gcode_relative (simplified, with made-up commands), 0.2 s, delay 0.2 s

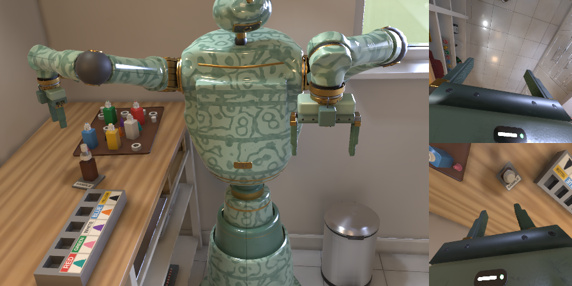R 149 -593 1113, 1 0 -100, 70 71 1, 58. L 534 207 1240, 0 0 -100, 0 100 0, 110. Base. Camera 1401 110 1746, -86 -14 -49, -12 99 -6

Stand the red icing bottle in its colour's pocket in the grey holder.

T1 G91 G1 X-47.0 Y3.5 Z-7.2
